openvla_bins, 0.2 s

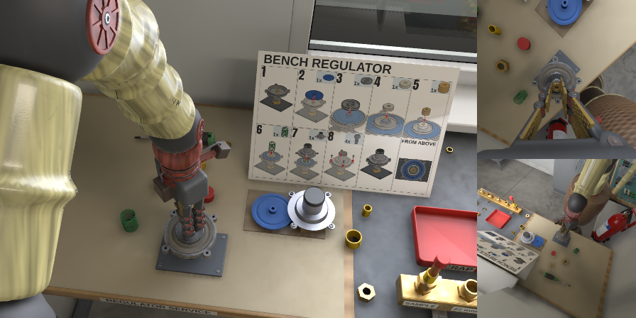R -97 120 949, -1 61 79, 61 63 -48, 18. Camera 950, 1 -61 -79

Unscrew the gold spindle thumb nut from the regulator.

128 128 128 127 101 93 64
